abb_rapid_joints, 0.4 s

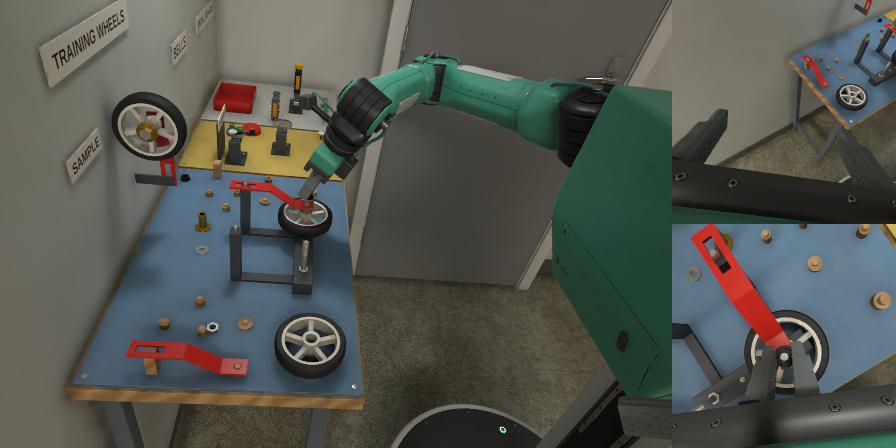R joints 67 64 -67 128 -120 95 83, 520 -323 943, 37 -16 -92, -40 -91 0, 16. L joints 27 72 30 144 -80 90 16, 378 316 1208, 70 -39 -59, -59 -79 -18, 110. Torso joints 597. Base. Camera 552 392 1413, -11 -79 -61, -99 4 13
T_ROB_R: MoveAbsJ [66.7,64.3,-66.9,128.1,-120.2,94.7,82.7], vmax, fine, tool0;
T_ROB_R: g_MoveTo 16.0;
T_ROB_L: MoveAbsJ [26.7,71.6,30.1,143.9,-79.6,90.1,16.0], vmax, fine, tool0;
T_ROB_L: g_MoveTo 110.0;
Set_torso [596.5];
Set_base [0.0,0.0,0.0];

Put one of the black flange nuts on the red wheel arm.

T_ROB_R: MoveAbsJ [65.3,64.4,-67.7,127.9,-121.9,93.3,82.9], vmax, fine, tool0;
T_ROB_R: g_MoveTo 0.0;
T_ROB_L: MoveAbsJ [26.7,71.7,30.0,143.9,-79.6,90.0,16.0], vmax, fine, tool0;
